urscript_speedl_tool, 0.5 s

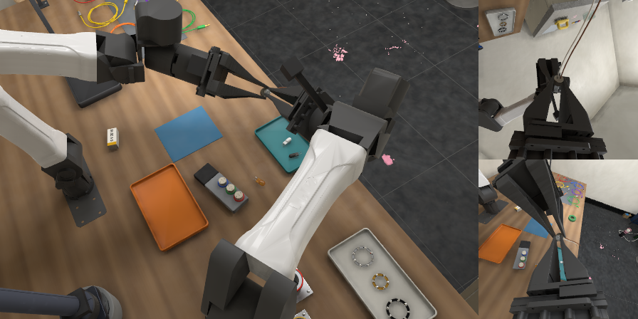R -10 540 479, -58 39 71, 60 -38 70, 8. L -28 561 506, 92 21 -34, 40 -56 73, 16. Camera 796, -10 83 55, 99 12 0

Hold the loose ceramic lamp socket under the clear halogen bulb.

speedl(in_tool([-0.002, 0.000, 0.002, -0.01, -0.01, -0.01]), a=5) # right
rq_move(237) # right
speedl(in_tool([-0.011, 0.001, 0.002, 0.01, -0.05, 0.01]), a=5) # left
rq_move(213) # left
